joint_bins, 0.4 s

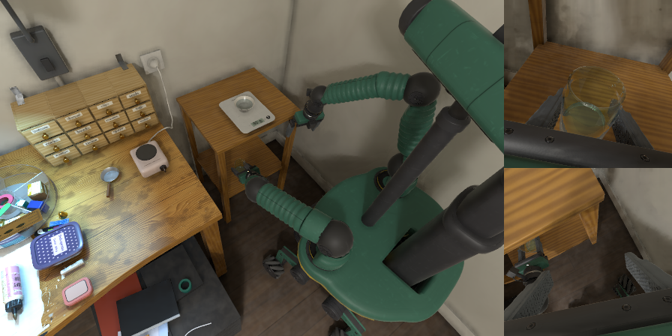R joints -15 11 -1 116 -14 42 46, 479 -137 674, 25 -11 -96, -39 -92 0, 110. L joints 9 98 33 74 -2 -46 -38, 699 41 328, 86 -16 -49, -18 -98 0, 64. Torso joints 284. Base. Camera 6 598 1580, 42 -40 -82, -67 -75 2

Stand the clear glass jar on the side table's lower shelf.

128 128 128 128 128 128 128 255 120 140 128 99 127 143 130 125 128 128 128 128
